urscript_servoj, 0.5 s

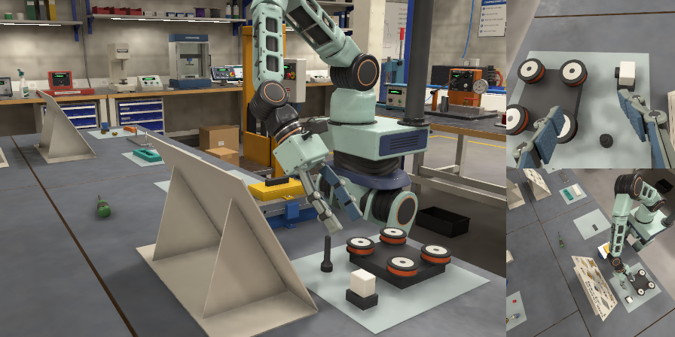R joints 2 48 34 106 29 33 -113, 407 369 122, -22 61 -76, 94 34 1, 76. Torso joints 442. Base. Camera 1003 980 442, -52 -82 -26, -84 54 0
servoj([0.0351, 0.8454, 0.5976, 1.8486, 0.5084, 0.5723, -1.9769])
rq_move(114)
set_torso([0.442])
set_base([0.000, 0.000, 0.0000])

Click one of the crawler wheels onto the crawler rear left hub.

set_base([-0.054, 0.072, -0.0020])
